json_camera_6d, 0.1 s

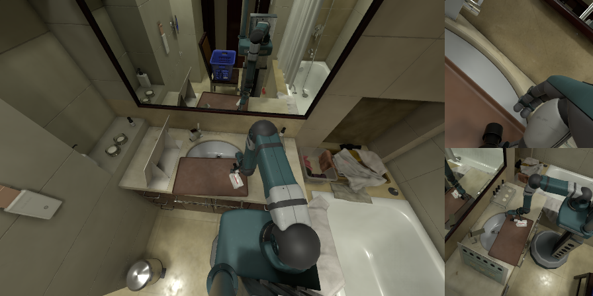R 109 95 1086, -8 36 93, -4 -93 36, 50, tips 15 14 124, 21 79 125, 4 79 125. Base. Head 8 55. Camera 1755, 0 -57 -82
{"arm": {"position": [0.109, 0.095, 1.086], "rotation": [-0.996, 0.009, -0.090, -0.041, -0.933, 0.359], "gripper": 0.050, "thumb": [0.015, 0.014, 0.124], "index": [0.021, 0.079, 0.125], "middle": [0.004, 0.079, 0.125]}, "base": [0.000, 0.000, 0.000], "head": [0.140, 0.959]}

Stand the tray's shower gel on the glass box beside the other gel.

{"arm": {"position": [0.108, 0.086, 1.074], "rotation": [-0.996, 0.011, -0.092, -0.043, -0.932, 0.359], "gripper": 0.045, "thumb": [0.015, 0.019, 0.124], "index": [0.021, 0.075, 0.125], "middle": [0.004, 0.075, 0.125]}, "base": [0.000, 0.000, 0.000], "head": [0.140, 0.957]}
